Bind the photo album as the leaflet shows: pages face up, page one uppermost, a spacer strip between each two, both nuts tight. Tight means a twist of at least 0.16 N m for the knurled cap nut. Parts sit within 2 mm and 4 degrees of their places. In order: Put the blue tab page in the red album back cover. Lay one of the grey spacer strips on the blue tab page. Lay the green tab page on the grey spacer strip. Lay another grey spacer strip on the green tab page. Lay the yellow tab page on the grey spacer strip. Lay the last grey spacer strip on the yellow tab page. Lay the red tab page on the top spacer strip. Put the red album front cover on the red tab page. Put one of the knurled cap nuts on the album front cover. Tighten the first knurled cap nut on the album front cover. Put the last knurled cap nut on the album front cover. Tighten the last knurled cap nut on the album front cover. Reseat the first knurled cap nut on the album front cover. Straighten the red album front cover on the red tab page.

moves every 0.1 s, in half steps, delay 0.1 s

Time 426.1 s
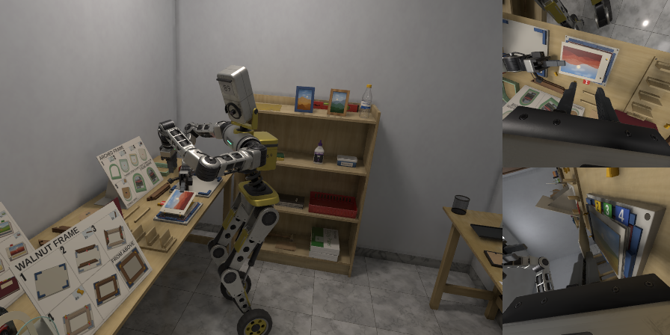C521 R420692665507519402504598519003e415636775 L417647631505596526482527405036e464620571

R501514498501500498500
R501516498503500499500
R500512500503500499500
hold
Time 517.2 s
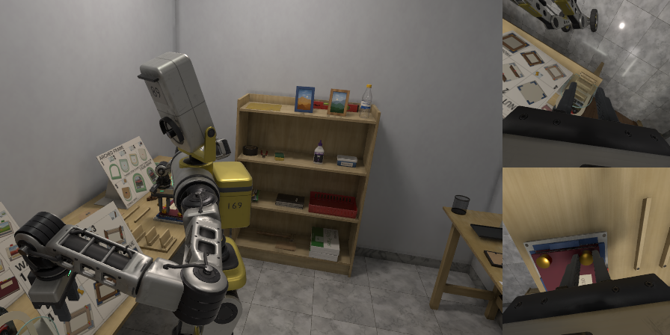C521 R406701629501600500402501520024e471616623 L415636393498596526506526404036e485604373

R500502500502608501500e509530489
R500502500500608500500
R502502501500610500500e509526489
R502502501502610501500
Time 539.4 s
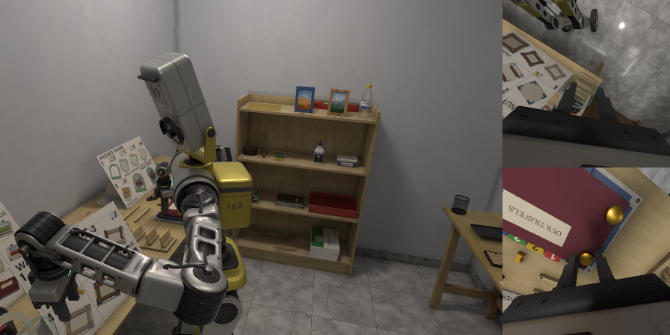C521 R406702629500600500559500420031e474623621 L415636394498596526506526404036e485604373

R498500499500392500500
R500500500500392500500e493480507
R500500500500392500500
R500500500500392500500e491482506
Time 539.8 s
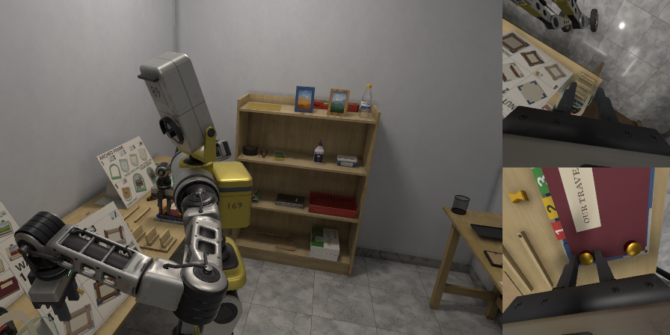C521 R406702629500600500599500489031e472618623 L415636394498596526506526404036e485604373

R500500500500392500500
R500500500498392499500e491482506
R500500500500392500500
R500500500500392500500e492484504
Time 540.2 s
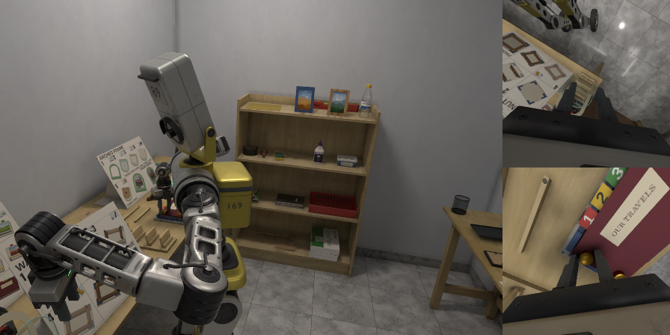C521 R406702629501600500575500566031e470613624 L415636394498596526506526404036e485604373

R501500498500392500500
R500500500500392500500e491488503
R500498500500392500500
R499500502498392499500e491490503
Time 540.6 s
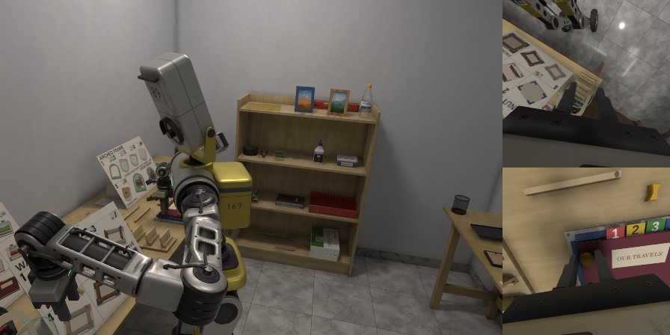C521 R406702629500600500502500600031e468610625 L415636394498596526506526404036e484604373

R500500500498392499500
R500500500500392500500e493486503
R500500500500390500500
R500500500500392500500e494490501
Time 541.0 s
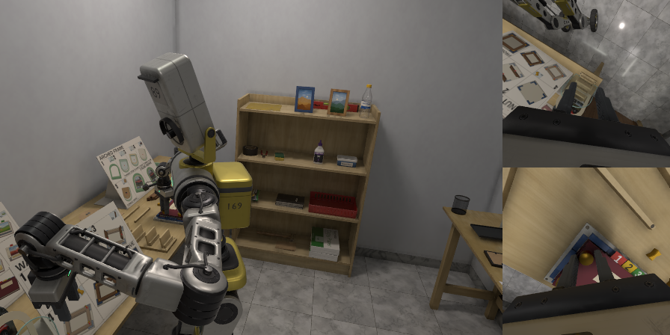C521 R406702629500600500427500569031e466607626 L415636394498596526506526404036e484604373

R500500500500392500500
R500500500500392500500e494492501
R500500500500392500500
R500500500498392499500e492494502
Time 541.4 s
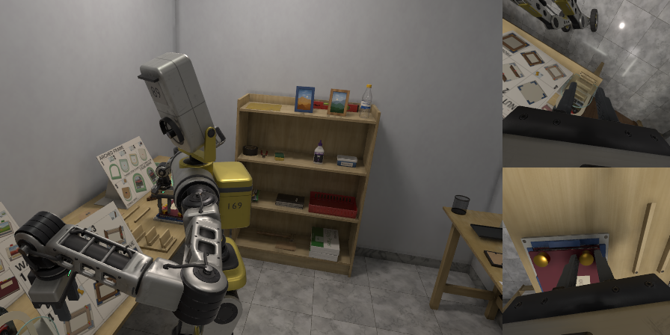C521 R406702629500600500400500492031e464604627 L415636394498596526506526404036e484604373

R500500500498394499500
R500500500500404500500e494494501
R500500500500418500500
R500500500500452500500
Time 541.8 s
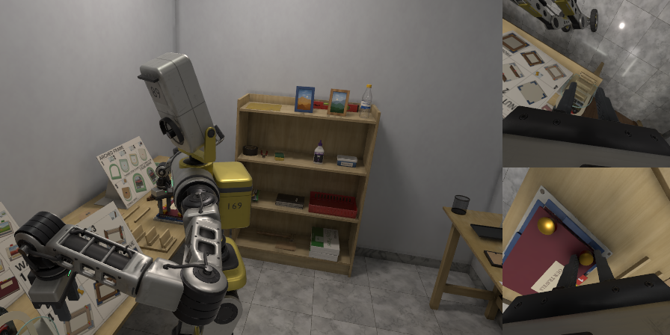C521 R406702629500600500435500424031e463602627 L415636394498596526506526404036e484604373

hold
R500500500500498500500
hold
hold
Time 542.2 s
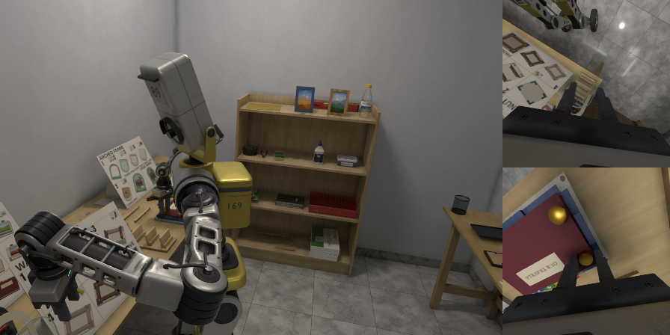C521 R406702629500600500453500412031e462602627 L415636394498596526506526404036e485604373

R500500500500534500469e503508499
R500500500500570500500
R502500501500590500500e506508499
R500500500500600500500e510512499
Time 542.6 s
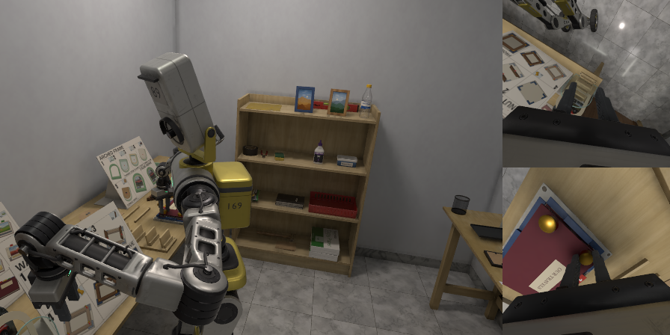C521 R406702629500600500426500433024e463602627 L415636394498596526506526404036e485604373

R500500500500604500500
R500500500500606500500e504506501
R501500498500606500500e509510497
R500500500500606500500
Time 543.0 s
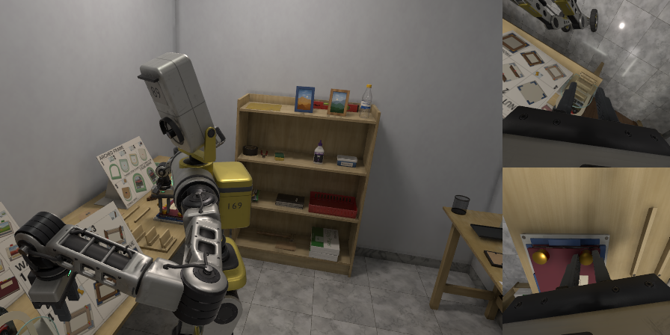C521 R406702629500600500400500506024e464604627 L415636394498596526506526404036e485604373

R500500500500606500500e507514497
R500500500500606500500
R500500500500606500500e507514497
R500500500500606500500
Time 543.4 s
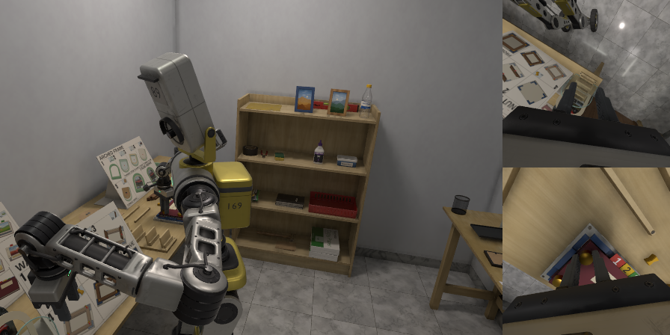C521 R406702629500600500429500570024e466607626 L415636394498596526506526404036e484604373

R500500500500606500500e507512497
R500500500501606498500e509516497
R500500500501606498500
R500500500502606501500e508516496
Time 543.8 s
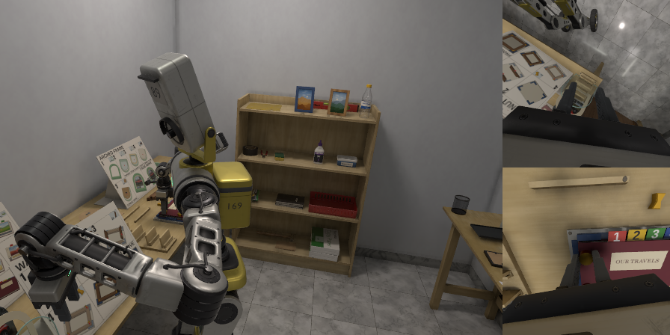C521 R406702629501600500512500599024e468610625 L415636394498596526506526404036e485604373

R500500500502604501500
R500500500500604500500e508516496
R500500500500606500500e511518495
R500500500500606500500e509522494
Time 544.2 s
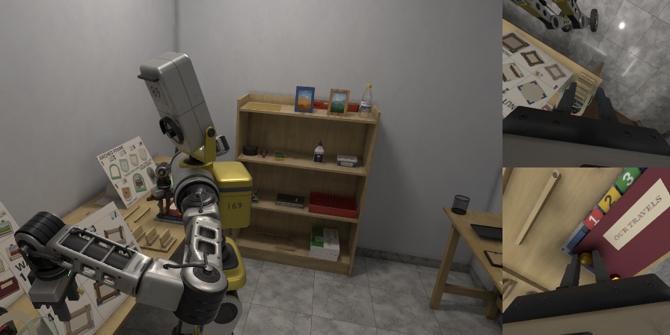C521 R406702629500600500573500568024e469613625 L415636394498596526506526404036e485603373

R500500500500606500500
R500500500500608500500e509518494
R502500501500608500500e511526491
R502500501500606500500
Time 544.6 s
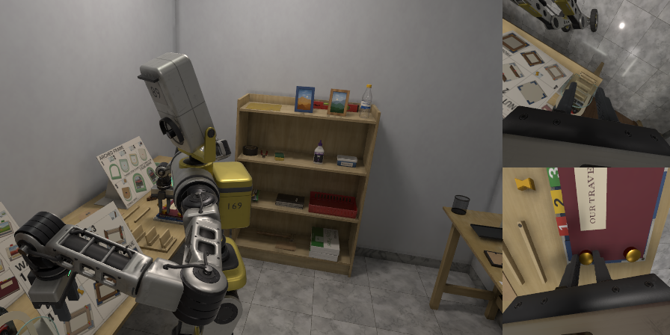C521 R406702629500600500599500484024e471617623 L415636394498596526506526404036e484604373

R502500501501596498500e507522493
R500500500500580500500
R500500500500548500500
hold
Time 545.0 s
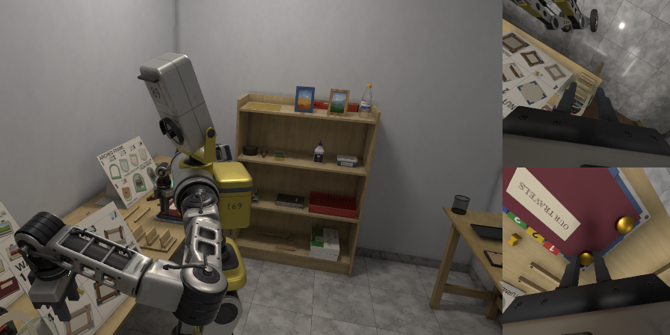C521 R406702629500600500569500428025e473622622 L415636394498596526506526404036e484604373

hold
hold
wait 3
R501500498500526500500
R501500498500550500500e507514493
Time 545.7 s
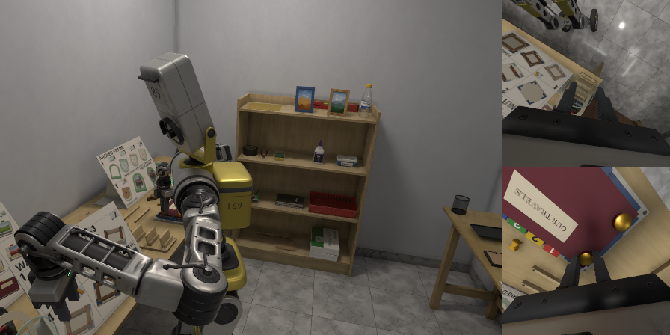C521 R406702629500600500565500424024e473622622 L415636394498596526506526404036e484604373

R500500500500560500500
R500500500500556500500
R500500500500534500500e503512495
R500500500500512500500
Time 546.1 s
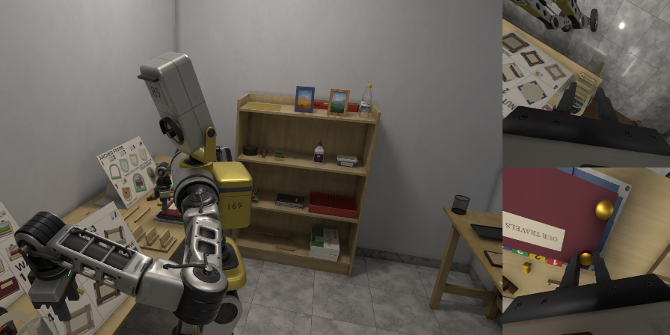C521 R406702629500600500530500405024e474625620 L415636394498596526506526404036e485604373

R500500500500504500500
hold
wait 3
R500500500500502500521
hold
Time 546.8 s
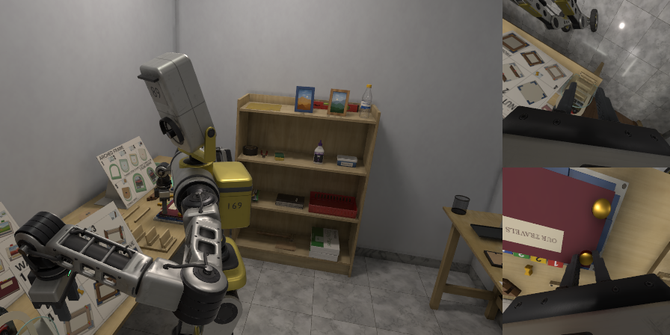C521 R406702629500600500528500404024e474626620 L415636394498596526506526404036e485604373

hold
hold
R500500500
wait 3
R503478499500496500500
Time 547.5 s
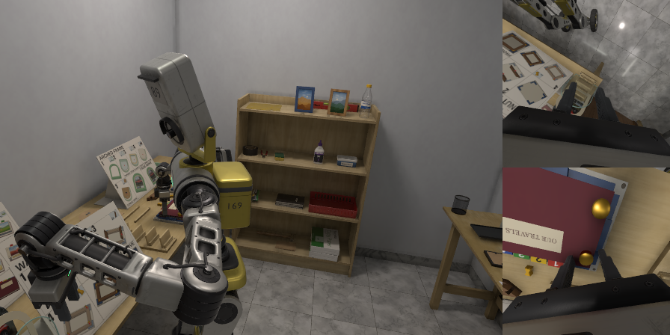C521 R406702629500600500527500404045e474626620 L415636394498596526506526404036e485604373

R506460499500490500500
R517472497500480500500
R522492496500470500500e522492493
R522500496500466500500
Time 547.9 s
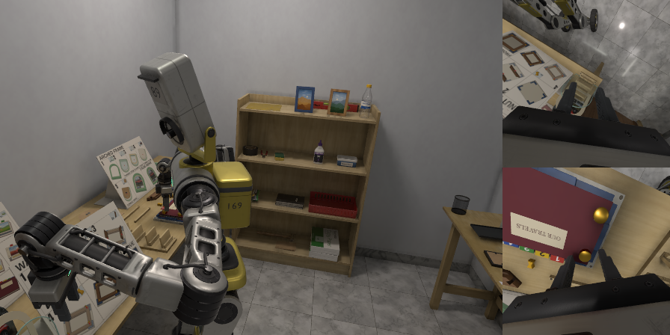C521 R409696629500600500538500407045e477623620 L415636393498596526506526404036e485604373

R522500496500466500500e516476498
R523500494500466500500e512458503
R523502494500464500500e508452506
R522502496500464500500e507454504
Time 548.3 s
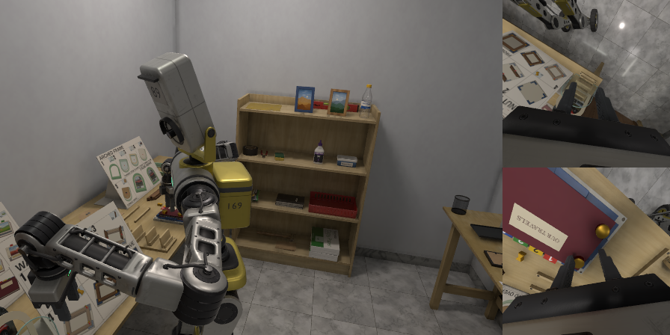C521 R414697628500600500561500421045e481618619 L415636394498596526506526404036e484604373

R522500496500466500500e506460502
R524498497500466500500e503454502
R525500495500466500500e501454503
R523500494500466500500e497460501
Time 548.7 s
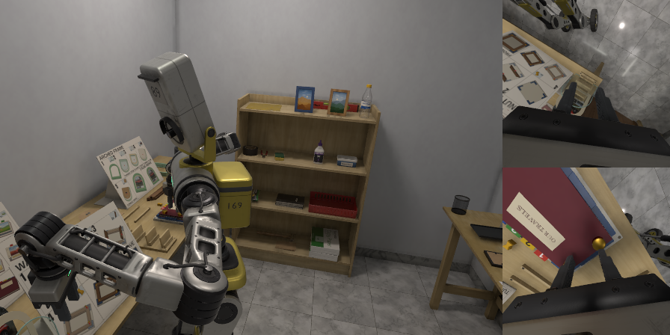C521 R418697627500600500578500437045e482608620 L415636394498596526506526404036e485603373

R523500494500466500500e494458501
R523502494500466500500e492456502
R522504496498470499500e489462502
R516514498498478499500e481472507
